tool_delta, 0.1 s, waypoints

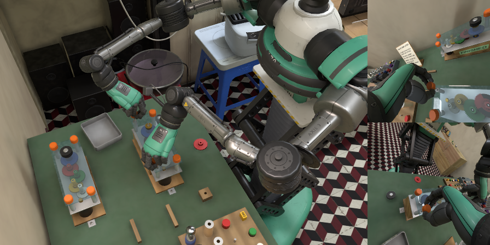R -169 919 796, -1 100 0, 95 1 -32, 15, tips 15 32 124, 24 62 125, 6 62 125, -10 43 56, -22 41 51. L -85 915 607, 0 100 0, 59 0 80, 15, tips 15 -32 124, 24 -62 125, 6 -62 125, -10 -44 56, -22 -42 50. Base. Camera 1085, 0 77 63, 100 0 0

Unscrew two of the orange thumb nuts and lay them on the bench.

R513490495500500519486t502518494i498491497m500493497r500500500l501499501 L504495484500500537485t502485495i498507498m500508496r500500500l500500500 B499500500
